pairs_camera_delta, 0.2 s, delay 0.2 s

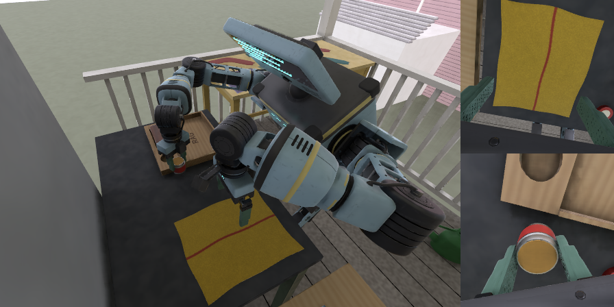R -197 35 880, -1 74 67, 59 -54 60, 49. L 4 119 578, -1 73 68, -44 -61 65, 110. Base. Camera 706, 1 -73 -68

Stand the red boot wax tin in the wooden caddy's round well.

R: position x=+0 y=-5 z=-4 rotation rx=+0.0 ry=+0.0 rz=-0.1 grip=-10 | L: position x=+0 y=+0 z=+0 | base forward=+0 left=+0 turn_left=+0.0
